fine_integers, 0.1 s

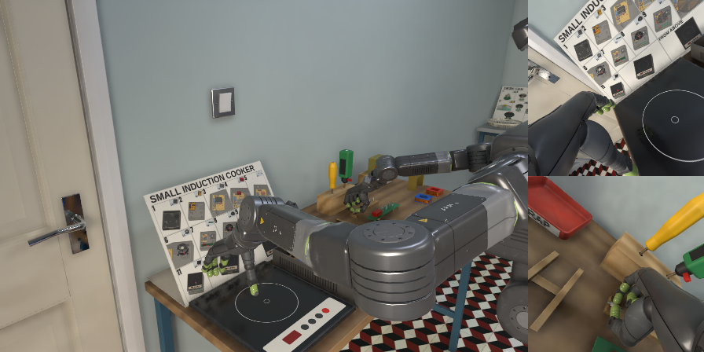R 608 -243 16, 0 0 -100, 100 3 0, 0, tips 18 37 106, 20 53 108, 7 45 64, -10 42 57, -22 41 52. L 453 470 134, 0 0 -100, -100 -1 0, 96, tips 15 12 123, 21 -106 124, 4 -106 125, -13 -107 122, -28 -104 102. Base. Camera -135 940 627, 69 -65 -32, -69 -72 -2
60797,-24283,1590,-21843,-22521,3,0,1777,3697,10570,1952,5273,10775,651,4452,6427,-1027,4171,5744,-2162,4091,5209,45336,47049,13356,-22278,22112,-53,9600,1505,1199,12308,2111,-10566,12424,397,-10620,12530,-1254,-10690,12154,-2814,-10437,10222,0,0,0

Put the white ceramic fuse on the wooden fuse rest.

60882,-24418,1114,-21905,-22469,14,0,1832,4052,10409,1998,4962,10556,652,4460,6429,-1046,4189,5732,-2096,4011,5262,45343,47062,13347,-22275,22105,-71,9600,1503,1198,12309,2111,-10566,12424,395,-10619,12530,-1256,-10691,12154,-2815,-10437,10222,4,-8,0
